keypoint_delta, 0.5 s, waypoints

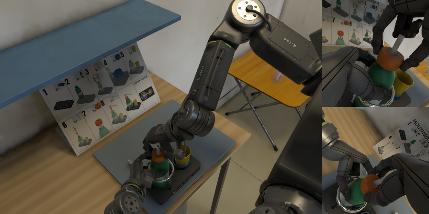R -23 619 437, 1 100 0, -90 1 43, 34, tips 11 15 104, 20 61 105, 5 62 105, -8 36 47, -18 35 43. L -26 673 435, 73 48 49, 56 1 -83, 48, tips 15 -9 104, 21 -70 105, 7 -70 105, -9 -36 47, -18 -35 43. Base. Camera 800, -2 70 71, 100 3 0

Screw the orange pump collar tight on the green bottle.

R502499498493501488503500519t500499500i500502500m500502500r500500500l500500500 L501503500491500511508501486t502466491i497517497m498518495r500500500l500500500 B500500500
